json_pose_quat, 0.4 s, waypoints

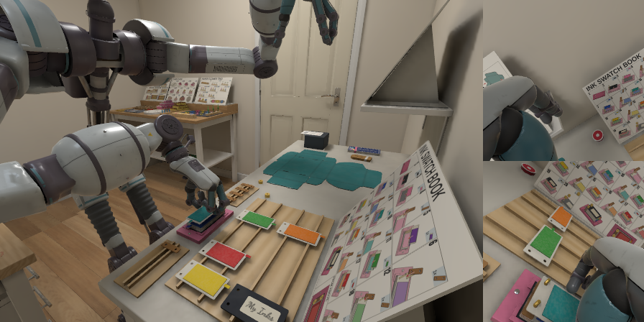R 505 -34 39, 0 -3 -100, 100 1 0, 27, tips 24 25 134, 25 91 135, 9 55 84. L 660 240 496, 0 0 -100, -100 0 0, 119, tips 22 14 152, 30 -130 154, 6 -130 154. Base. Camera 906 -455 412, -51 78 -36, 84 54 -2
{"right": {"position": [0.505, -0.034, 0.039], "rotation": [0.013, 0.704, 0.710, -0.010], "gripper": 0.027, "thumb": [0.024, 0.025, 0.134], "index": [0.025, 0.091, 0.135], "middle": [0.009, 0.055, 0.084]}, "left": {"position": [0.660, 0.240, 0.496], "rotation": [0.001, 0.707, -0.707, 0.000], "gripper": 0.119, "thumb": [0.022, 0.014, 0.152], "index": [0.030, -0.130, 0.154], "middle": [0.006, -0.130, 0.154]}, "base": [0.000, 0.000, 0.000]}

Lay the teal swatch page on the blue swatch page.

{"right": {"position": [0.505, -0.034, 0.026], "rotation": [0.011, 0.702, 0.712, -0.013], "gripper": 0.012, "thumb": [0.024, 0.029, 0.133], "index": [0.026, 0.087, 0.134]}}
